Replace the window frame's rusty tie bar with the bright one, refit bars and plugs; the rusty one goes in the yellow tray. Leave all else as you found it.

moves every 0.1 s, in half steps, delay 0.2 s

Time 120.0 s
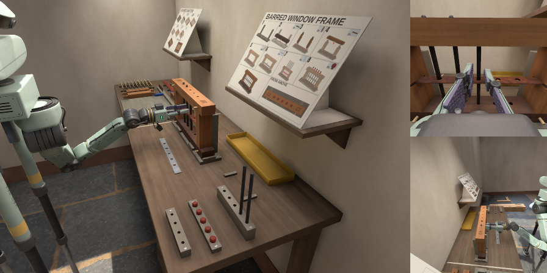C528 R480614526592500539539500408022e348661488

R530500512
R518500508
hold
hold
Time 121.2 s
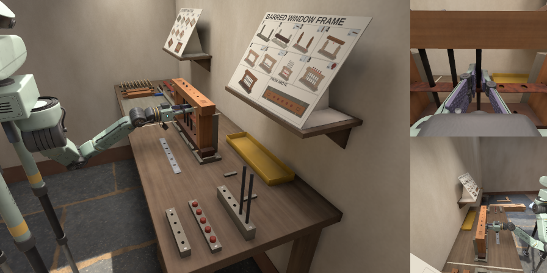C528 R486614528592500539539500408009e353660490

hold
hold
R500494500
R500484500
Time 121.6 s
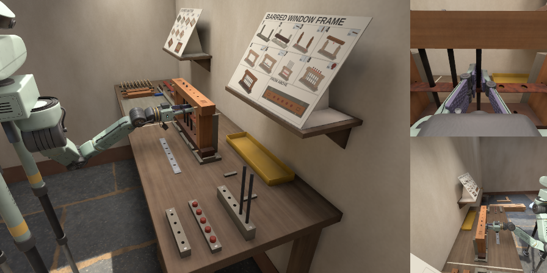C528 R486614528592500539539500408008e353660490

R500474500
R500470500
R500472500
R500478500
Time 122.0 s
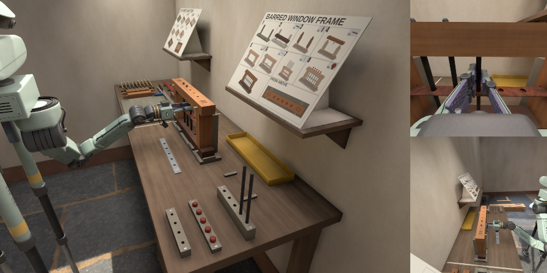C528 R486610528592500539539500408008e353658493

R498486499499500502500
R498496499498500506500
hold
hold
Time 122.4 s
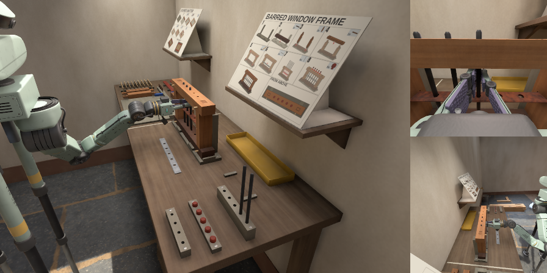C528 R486607528592502539539500408008e354655496

R500504500
R500510500499500502513
hold
R500506500
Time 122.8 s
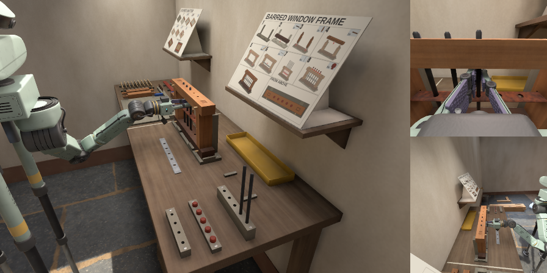C528 R486608528592503539539500408009e354655495

R500502500500500500500
hold
R500500500
R496500498e493494501
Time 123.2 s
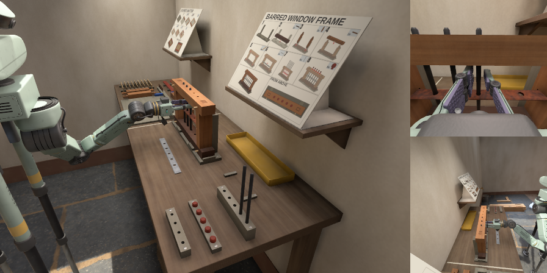C528 R486609528592503539539500408022e354656495

R478500491
R457500482
R443496476498500504500
R439490475496500509500
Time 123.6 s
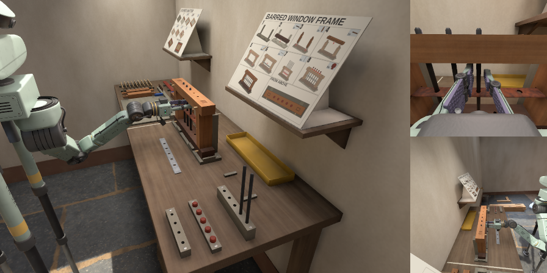C528 R481609526592503539539500408022e349656493

R454474481493500517500
R474458489489500526500e478406569
R487446495487502531500e495368591
R489440495485500535500e505352588
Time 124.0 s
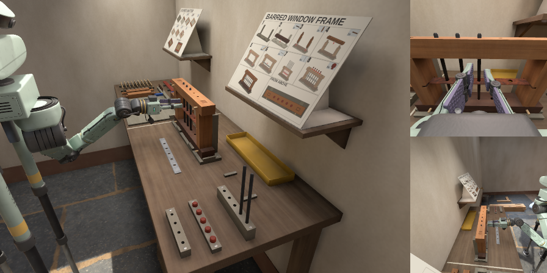C528 R472604523591514539539500408022e342647498

R489438495485500537500
R490436494485500537500
R489436495485500537500
R491440496485500537500
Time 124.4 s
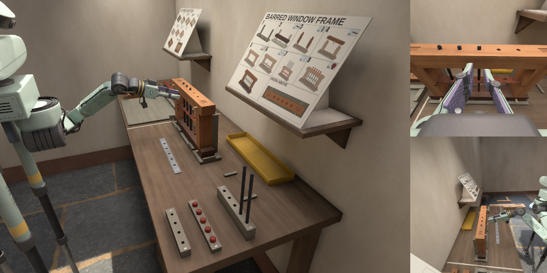C528 R469591522584541536539500408022e344617513

R493440497485502537500
R494446498485500537500e543380511
R506460502485498537500e550392505
R518476508484498534500e560410501
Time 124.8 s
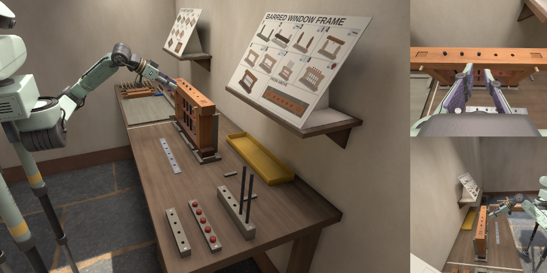C528 R468579521570565529539500408022e352591518

R531494513483496536500
R537506515484494534500
R541510517484494534500
R543510518484494534500
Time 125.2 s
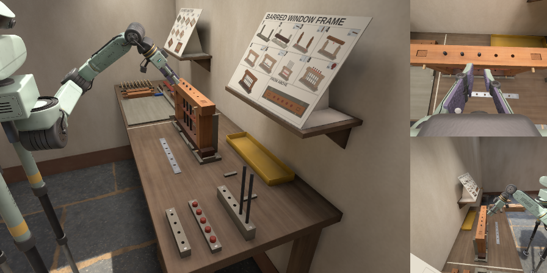C528 R473577523550584522541499409022e367575518

R543510518486494533500
R544512518485494535500
R542512519485494535500
R540512519484494533500
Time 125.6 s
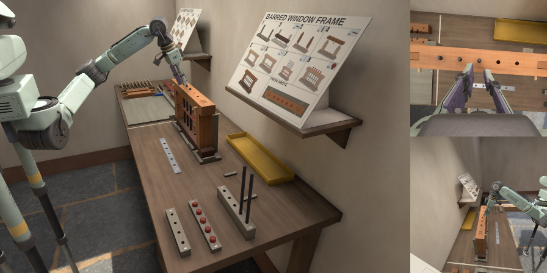C528 R482579527527596512545499411022e388566514

R531510513490496524500
R522508509493496517500
R511504505498498510500
R503502503
